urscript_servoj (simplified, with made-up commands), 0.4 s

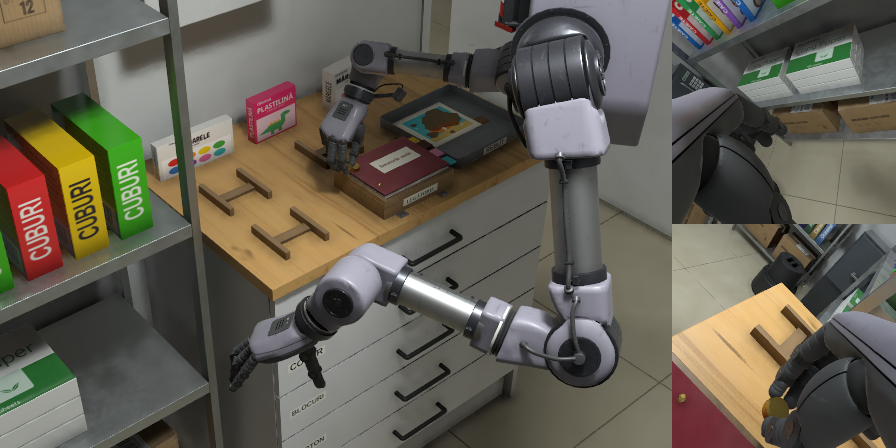R joints 5 29 86 63 -78 -71, 433 -364 94, 0 -1 -100, 41 91 -1, 15, tips 15 30 124, 22 60 125, 5 60 125, -12 42 58, -28 39 52. L joints -20 23 123 14 -65 14, 382 348 179, 0 0 -100, -100 0 0, 96, tips 15 12 123, 26 -105 124, 5 -106 125, -16 -106 122, -40 -102 103. Torso joints 781. Base. Camera 66 1365 1239, 18 -79 -59, -98 -22 0
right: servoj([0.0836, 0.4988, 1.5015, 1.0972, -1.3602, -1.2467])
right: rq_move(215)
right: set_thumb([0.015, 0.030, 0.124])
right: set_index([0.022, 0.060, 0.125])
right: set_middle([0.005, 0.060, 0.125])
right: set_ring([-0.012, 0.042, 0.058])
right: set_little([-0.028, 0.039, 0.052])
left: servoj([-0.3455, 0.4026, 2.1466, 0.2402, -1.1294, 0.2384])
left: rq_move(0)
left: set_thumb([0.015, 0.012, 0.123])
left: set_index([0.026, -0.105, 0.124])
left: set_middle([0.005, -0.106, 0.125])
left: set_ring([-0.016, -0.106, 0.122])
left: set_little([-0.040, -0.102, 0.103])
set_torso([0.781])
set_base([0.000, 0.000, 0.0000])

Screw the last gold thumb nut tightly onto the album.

right: servoj([0.1678, 0.4306, 1.4262, 1.0307, -1.8643, -1.9081])
right: rq_move(255)
right: set_thumb([0.016, 0.038, 0.122])
right: set_index([0.022, 0.055, 0.124])
right: set_middle([0.005, 0.057, 0.124])
right: set_little([-0.027, 0.039, 0.052])
set_base([0.000, 0.000, -0.0002])
